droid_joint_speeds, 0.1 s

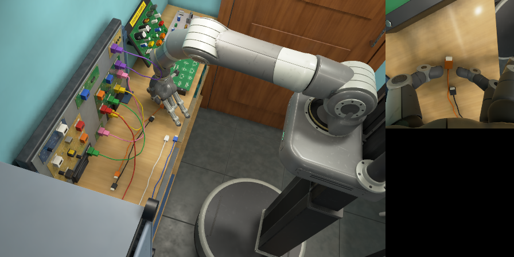R joints -4 82 -32 78 45 46 139, 617 -177 818, -4 2 -100, -92 40 4, 25, tips 0 -25 158, 30 123 159, 0 23 160, -30 125 157. Torso joints 988. Base. Camera 342 651 1946, 8 -56 -83, -95 -31 11

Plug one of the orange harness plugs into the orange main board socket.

[0.02, 0.11, 0.02, -0.10, 0.03, -0.02, 0.02, 0.84, 0.000, 0.000, 0.000, 0.000, 0.000, 0.000, 0.000, 0.000, 0.000, 0.000, 0.000, 0.000, 0.000, 0.000, 0.000, 0.00]
